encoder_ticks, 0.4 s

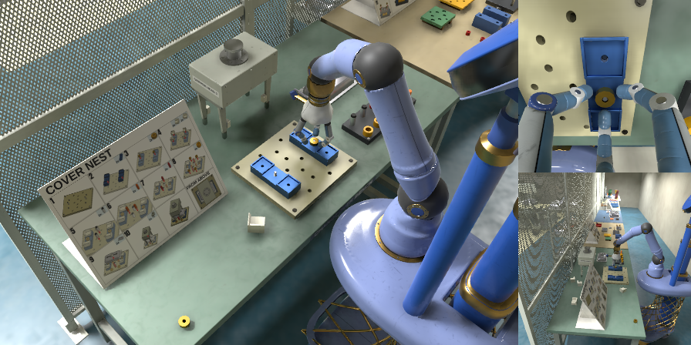R joints -20 25 -40 117 22 46 87, 444 -93 63, -1 1 -100, -51 -86 0, 35, tips 0 -26 147, 22 13 147, -22 13 147. Torso joints 522. Base. Camera -164 778 1146, 45 -47 -76, -72 -69 0
1824,2330,1594,3378,2299,2575,3043,35,0,-26,147,22,13,147,-22,13,147,522,0,0,2048

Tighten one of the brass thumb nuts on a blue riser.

1839,2335,1613,3380,2298,2564,2988,35,0,-26,147,22,13,147,-22,13,147,522,0,0,2048
